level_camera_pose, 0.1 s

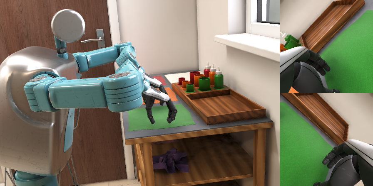R 41 415 1059, 0 100 0, 100 0 7, 45, tips 15 17 124, 21 77 125, 4 77 125. L 27 415 1264, 0 100 0, -100 0 -7, 46, tips 15 -17 124, 21 -77 125, 4 -78 126. Base. Camera 442, -2 28 96, 100 9 0
R510604515500600500600500507045t500500500i500500500m500500500 L507604566500600500400500493046t500500500i500500500m500500500 B500500500

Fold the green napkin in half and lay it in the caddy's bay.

R510604515500600500600500507046 Lm500501499
